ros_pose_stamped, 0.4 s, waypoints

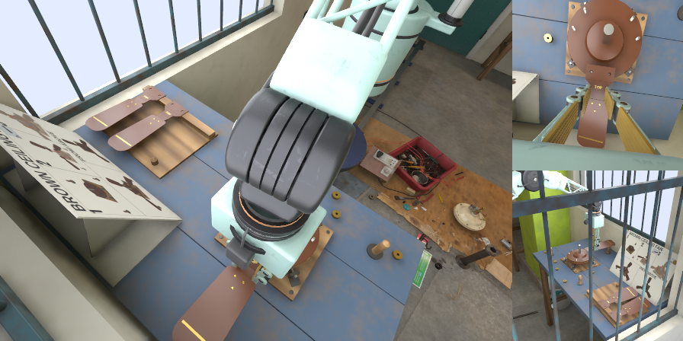R 1072 151 100, 0 0 -100, -1 100 0, 35. Camera 1220 199 610, -53 -27 -81, -59 80 12
pose: {position: {x: 1.0720, y: 0.1509, z: 0.0997}, orientation: {x: -0.003, y: 1.000, z: 0.000, w: 0.001}}
gripper: {position: 0.0347}

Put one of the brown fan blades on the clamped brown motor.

pose: {position: {x: 1.0733, y: 0.1508, z: 0.0915}, orientation: {x: 0.000, y: 1.000, z: 0.000, w: 0.001}}
gripper: {position: 0.0005}
